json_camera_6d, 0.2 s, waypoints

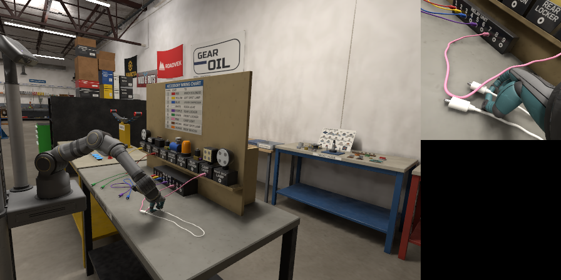R -258 337 1043, -26 92 30, 58 -10 81, 0, tips 15 31 90, 16 43 91, 6 38 53. Base. Camera 1383, 4 -99 -15
{"arm": {"position": [-0.258, 0.337, 1.043], "rotation": [-0.770, -0.387, 0.507, 0.582, -0.101, 0.807], "gripper": 0.000, "thumb": [0.015, 0.031, 0.090], "index": [0.016, 0.043, 0.091], "middle": [0.006, 0.038, 0.053]}, "base": [0.000, 0.000, 0.000]}

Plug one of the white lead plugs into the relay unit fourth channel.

{"arm": {"position": [-0.247, 0.329, 1.033], "rotation": [-0.809, -0.159, 0.565, 0.583, -0.097, 0.807], "gripper": 0.000, "thumb": [0.015, 0.037, 0.087], "index": [0.018, 0.036, 0.087], "middle": [0.006, 0.038, 0.053]}, "base": [0.000, 0.000, 0.000]}
